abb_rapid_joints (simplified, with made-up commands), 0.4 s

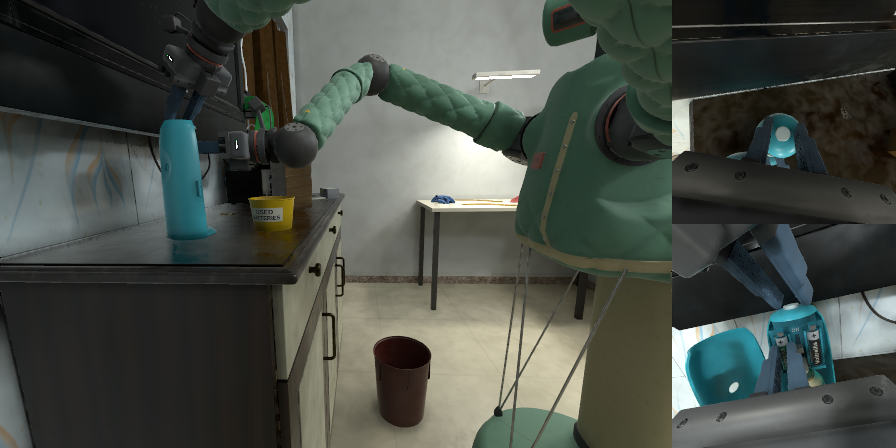R joints 116 2 -125 92 16 -69 -57, 939 208 1127, 99 13 0, 13 -99 0, 9. L joints 106 44 -92 92 82 -59 -151, 964 192 1191, 63 -28 -72, -41 -91 0, 28. Torso joints 605. Base. Camera 598 786 1077, 9 -98 -17, -100 -9 -2
T_ROB_R: MoveAbsJ [116.1,2.1,-124.9,91.7,16.0,-69.3,-56.7], v10, fine, tool0;
T_ROB_R: g_MoveTo 9.3;
T_ROB_L: MoveAbsJ [105.8,44.0,-92.0,91.8,81.7,-58.9,-151.4], v10, fine, tool0;
T_ROB_L: g_MoveTo 28.4;
Set_torso [605.1];
Set_base [0.0,0.0,0.0];

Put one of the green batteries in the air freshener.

T_ROB_R: MoveAbsJ [117.6,3.6,-124.8,95.2,16.1,-70.8,-55.7], v60, fine, tool0;
T_ROB_R: g_MoveTo 9.5;
T_ROB_L: MoveAbsJ [105.3,43.6,-92.5,91.4,82.1,-59.5,-151.7], v30, fine, tool0;
T_ROB_L: g_MoveTo 28.5;
Set_torso [604.0];
Set_base [0.0,0.1,0.0];
